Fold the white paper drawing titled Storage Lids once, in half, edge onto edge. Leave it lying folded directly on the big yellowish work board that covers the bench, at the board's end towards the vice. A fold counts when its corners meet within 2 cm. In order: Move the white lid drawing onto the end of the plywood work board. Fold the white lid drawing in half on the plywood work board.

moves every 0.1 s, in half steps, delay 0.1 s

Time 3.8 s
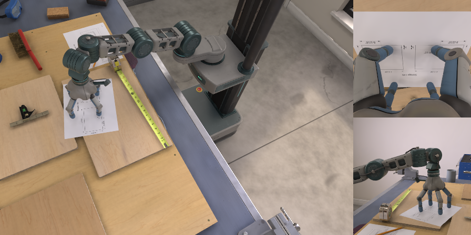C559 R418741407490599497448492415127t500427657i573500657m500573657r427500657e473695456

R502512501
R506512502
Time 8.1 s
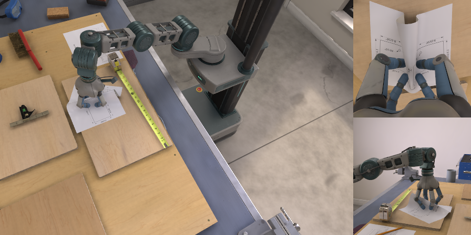C559 R425740411490599497448492415033t500472654i525500653m500524653r476500653e473692463

R508480501t500504499i495500499m500495499r505500499
R509478504t500504500i495500499m500495499r505500499
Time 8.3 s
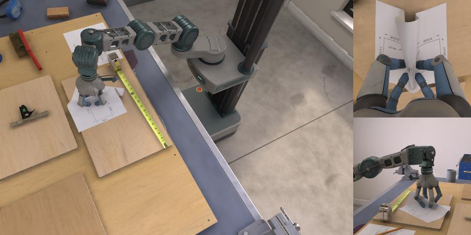C559 R426738411490599497448492415029t500474654i523500653m500522653r478500653e473691463

R507474503t500504500m500495499r505500499
R507470503t500504500i497500499r504500499
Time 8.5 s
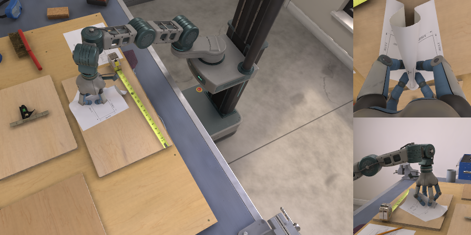C559 R427736411490599497448492415024t500476654i520500652m500519652r481500652e474689464

R511464500t500498503i506500505m500506505r494500505
R512456503i506500505m500506505r494500505
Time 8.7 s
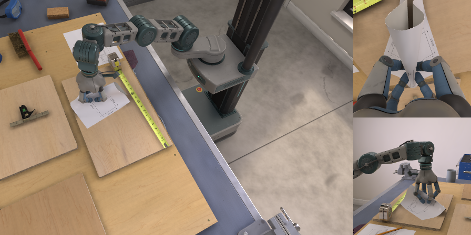C559 R428731412490599497448492415018t500479654i518500652m500516652r483500652e477684464

R514448504t500499503i505500505m500505505r495500505
R517440505t500502501i500500502m500500502r500500502
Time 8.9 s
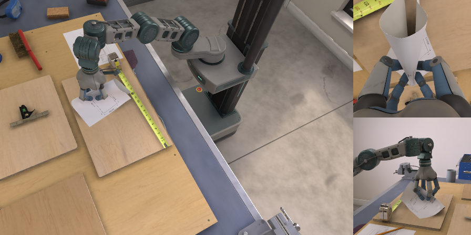C559 R429726412490599497448492415027t500476657i523500656m500522656r478500656e479679464

R522432505t500504501i497500501m500497501r503500501
R524428506t500505500i495500500m500495500r505500500
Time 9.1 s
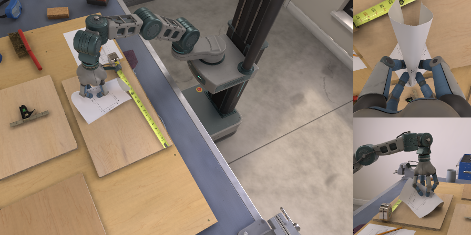C559 R431720413490599497448492415025t500477657i523500657m500522657r478500657e484673464

R524430504t500505500i495500500m500495500r505500500
R522440505t500506500i495500500m500495500r505500500
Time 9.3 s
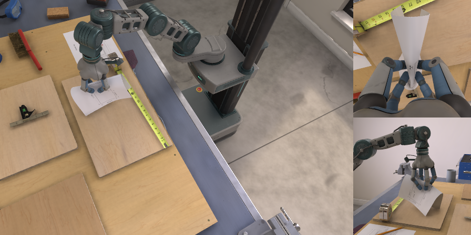C559 R434712413490599497448492415020t500480658i520500657m500519657r481500657e489668463

R517454505t500505500i495500500m500495500r505500500
R507476503t500505500i495500500m500495500r505500500
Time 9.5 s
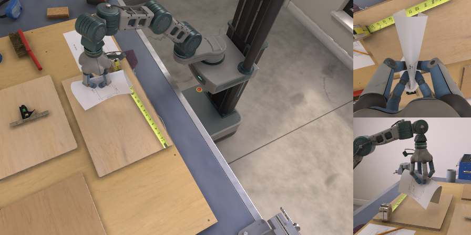C559 R436707413490599497448492415015t500483658i518500657m500517657r483500657e490667462

R503494499t500506500i495500500m500495500r505500500
Rt500506500i495500500m500495500r505500500
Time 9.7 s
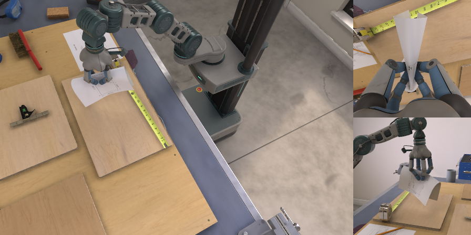C559 R437704414490599497448492415008t500486658i515500658m500514658r486500658e491667461

Rt500506500i495500500m500494500r506500500
Rt500507499i493500499m500493499r507500499
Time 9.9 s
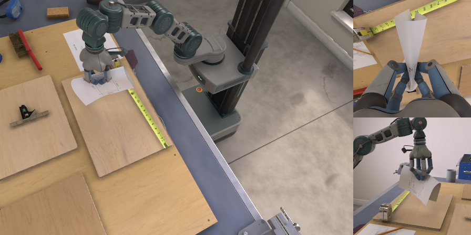C559 R437704414490599497448492415006t500488658i514500658m500513658r487500658e491667461

Rt500505498i492500498m500491498r509500498
Rt500503498i491500498m500496498r505500498
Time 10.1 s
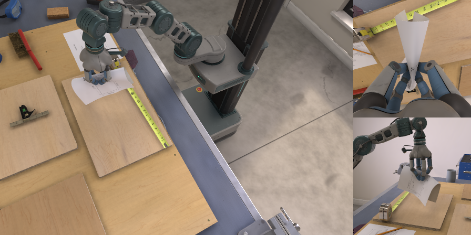C559 R437704414490599497448492415005t500489660i514500659m500513660r487500660e491667461

Rt500509496i491500495m500489495r511500495
Rt500513494i485500492m500484491r516500491
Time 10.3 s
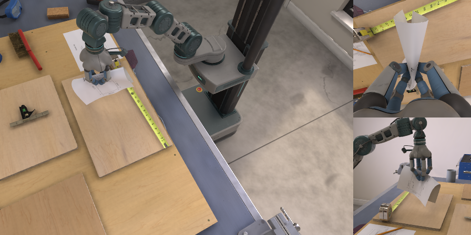C559 R437704414490599497448492415006t500488660i513500660m500513660r487500660e491667461

Rt500516492i479500488m500478488r522500488
hold
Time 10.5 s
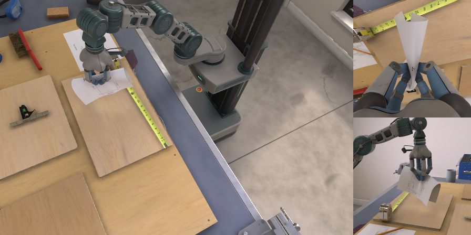C559 R437704414490599497448492415004t500489660i513500660m500512660r488500660e491667461

Rm500479488r521500488
hold
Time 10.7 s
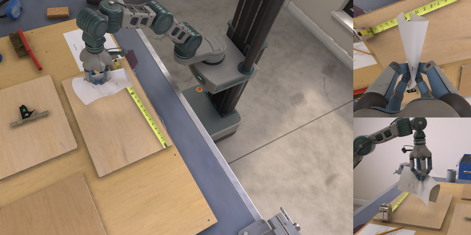C559 R437704414490599497448492415003t500489659i513500660m500512660r488500660e491667461

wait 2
R511500483495504502500
R523502466488508502500
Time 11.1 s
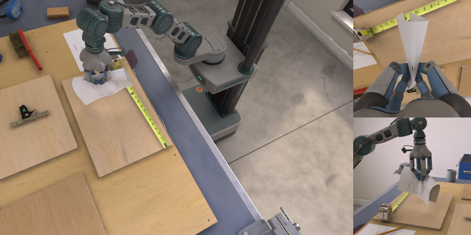C559 R437704413490599497448492415003t500489659i513500660m500512660r488500660e491667461

R532500455486510503500
R533502453485510505500
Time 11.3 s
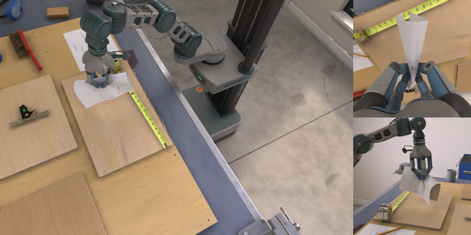C559 R441704407488599491444486418003t500489660i513500660m500512660r488500660e495664462

R534504449483510504500e548472494
R542504442479512504500e577462482
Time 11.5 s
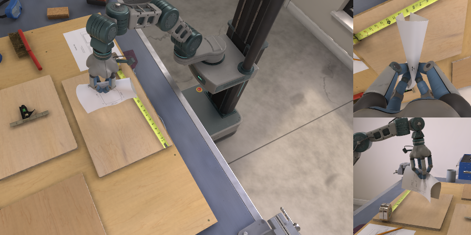C559 R444705402486598486441481422003t500489660i513500660m500512660r488500660e499662462

R558504425476514505500e584464486
R558502418474518506500e571474491
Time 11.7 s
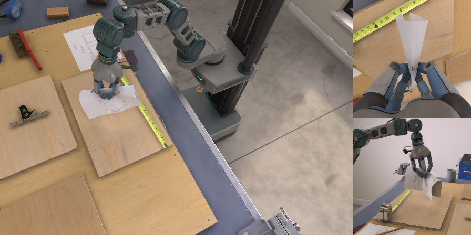C559 R448705396484597480438475425003t500489660i513500660m500512660r488500660e504660461

R556504419471520507500
R559504416471518507500
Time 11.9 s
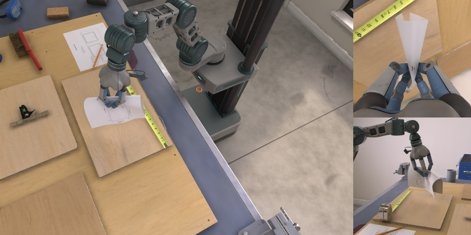C559 R454706387481594472434466433003t500489660i513500660m500512660r488500660e511657459

R562504415474518506500
R560508415472518505500e555492484
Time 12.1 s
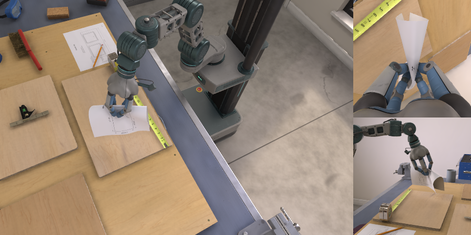C559 R461706377476590464431458441003t500489660i513500660m500512660r488500660e517655459

R556514413470516505500
R553520416470514505500
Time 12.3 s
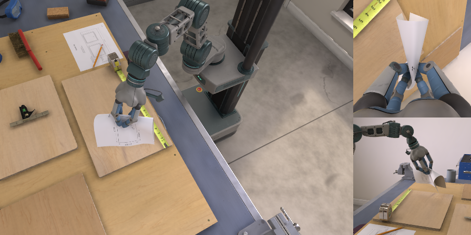C559 R467707368472585456428451451003t500489660i513500659m500512660r488500660e523654457

R548528416469514502500
R549532414468512499500
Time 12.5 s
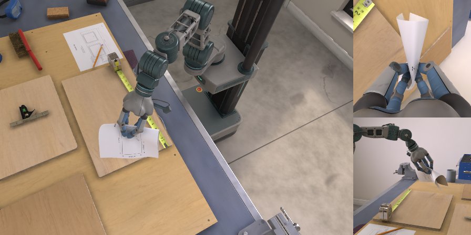C559 R472709358468580449426445461003t500489660i513500659m500512660r488500660e527654455

R550534413468512499500
R547536414467512501500
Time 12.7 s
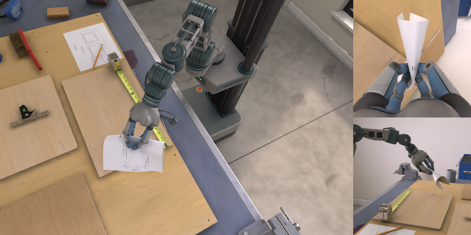C559 R477713349466573441424441471003t500489660i513500659m500512660r488500660e530654452

R547536414467512501500
R549536414467512501500
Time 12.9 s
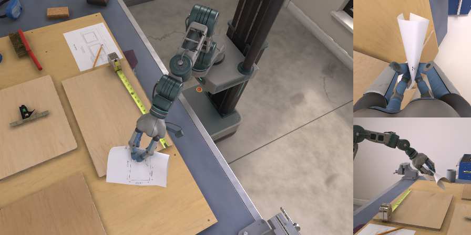C559 R483717337462564433423438484003t500489660i513500659m500512660r488500660e533656445

R549536414467512501500
R548538418470512500500
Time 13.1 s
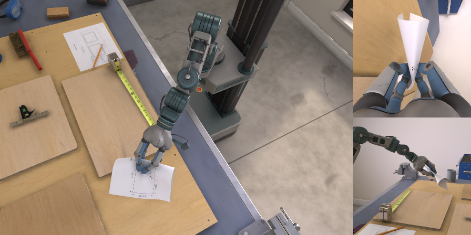C559 R487720330459558429423437493003t500489660i513500659m500512660r488500660e535657441

R544540427472510499500
R536544450483508499500
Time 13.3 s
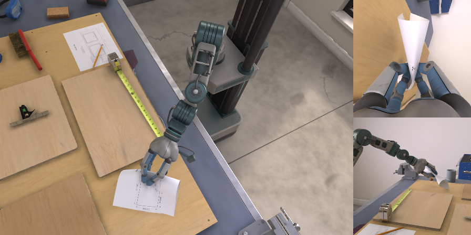C559 R493725319456548424423437505003t500489660i512500659m500512659r488500660e540663431

R526550479494504500500
R520556498501500498500
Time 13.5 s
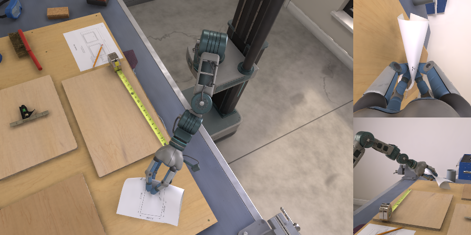C559 R495729316454546424423437508003t500489660i512500659m500512659r488500660e541665428

R517560505504500495500
R517552507
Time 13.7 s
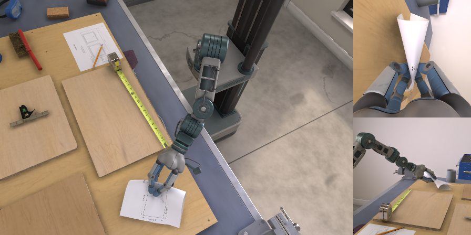C559 R497735316455548424422438507003t500489660i512500659m500512659r488500660e542666425

R513538505503500497500
R507524503
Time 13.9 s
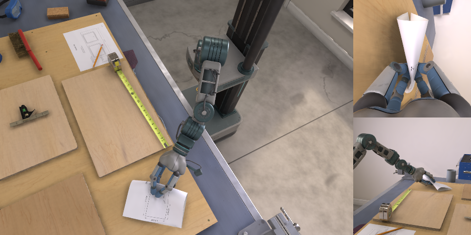C559 R499740317455549425421439507003t500489660i512500659m500512659r488500660e543668423

R502508501
hold
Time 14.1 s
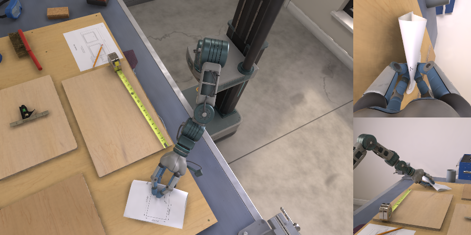C559 R500742317456550425421439506003t500489660i512500659m500512660r488500660e543669423

hold
R500500500502500501500
R498502499508500497500t500513493i483500490m500482490r518500490
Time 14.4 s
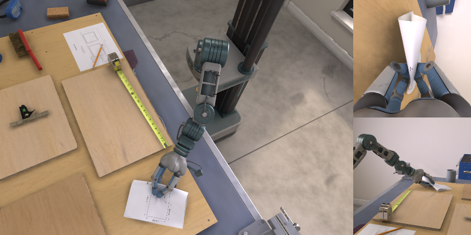C559 R500742317456550426421439506003t500489660i512500659m500512660r488500660e543669423

R498504499512500492500t500507495i490500494m500490494r510500494
R497500501515500491500t500493498i504500497m500504497r496500497
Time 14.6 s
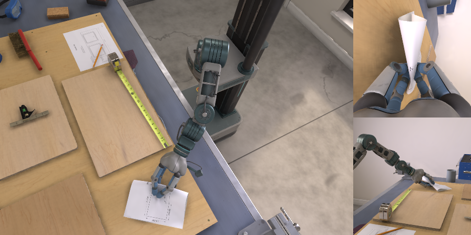C559 R500743317456552427421439504003t500489660i512500659m500512660r488500660e543669422

R503496503517500490500t500498498i500500498m500501498r499500498
R503492503517500490500t500485499i513500499m500514498r486500498
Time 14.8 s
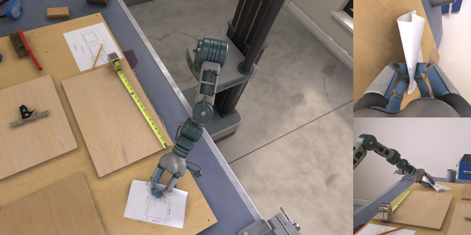C559 R500743317458557430418442501005t500488658i513500658m500512659r487500659e542669423

R503492503515500491500t500492499i507500500m500508499r492500499
R502494505515500491500t500484499i515500500m500517499r483500499
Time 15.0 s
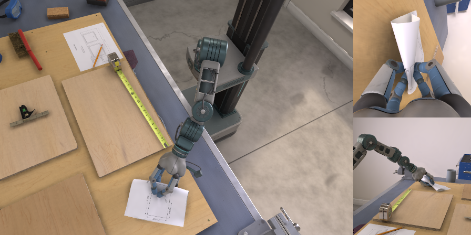C559 R500742318461565434416446497018t500481658i518500657m500518657r482500658e541669423

R504494506517500490500t500496500i505500500m500506500r495500500
R502494505517500490500t500489500i513500500m500512500r488500500
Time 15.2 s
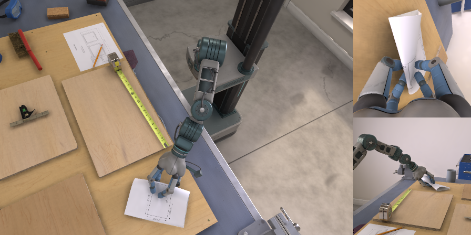C559 R501742319463570438414449494033t500474657i524500657m500525657r475500657e541669423

R502494505515500491500t500494501i508500501m500507501r493500501
R504496506515500491500t500489500i513500500m500512500r488500500
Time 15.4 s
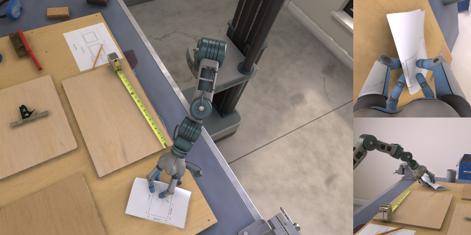C559 R501741319466575443412453491041t500470657i529500657m500530657r470500657e540670422

R504496506517500490500t500495500i506500500m500506500r494500500
R504496506517500490500t500490500i511500500m500511500r489500500
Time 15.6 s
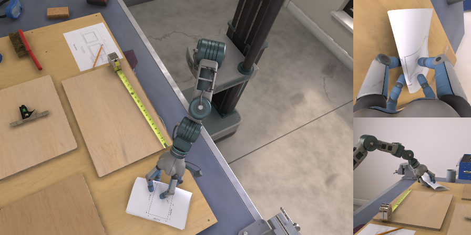C559 R501741320469579447411457488053t500464657i535500658m500536657r464500658e540671421

R504496506515500491500t500495500i505500500m500505500r495500500
R504490506509500495500t500489500i512500500m500511500r489500500
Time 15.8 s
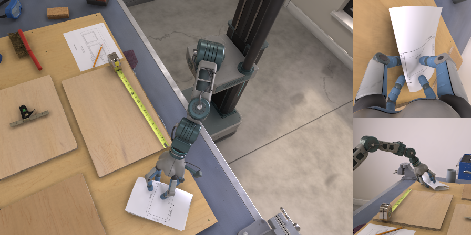C559 R502741321472583452409461486062t500459657i540500658m500540657r460500658e539672420

R502482505t500495500i505500500m500505500r495500500
R502468505t500489500i512500500m500512500r488500500
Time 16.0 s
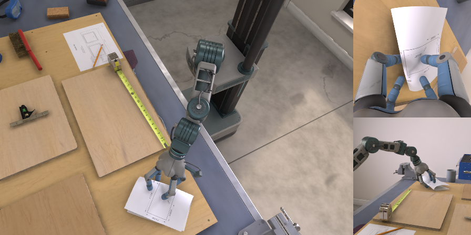C559 R503740322473585455409463485071t500454657i545500658m500545657r455500658e539672420

R502458505t500496500i505500500m500505500r495500500
R498448499497500501500t500488500i512500500m500512500r488500500
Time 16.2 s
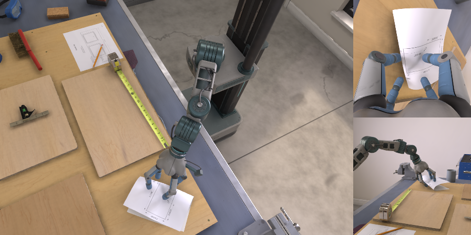C559 R503736322473585455409462485081t500450658i550500658m500550657r450500658e540671421

R493440491494500504500t500495500i505500500m500505500r495500500
R488436482491500507500t500488500i513500500m500513500r487500500
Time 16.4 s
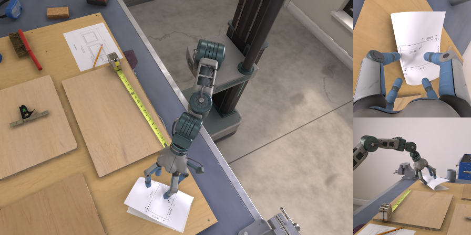C559 R502730322472584453409462485091t500445658i554500658m500554657r446500658e540671421

R488440477489500506500t500496500i505500500m500505500r495500500
R486452477489500506500t500488500i513500500m500513500r487500500
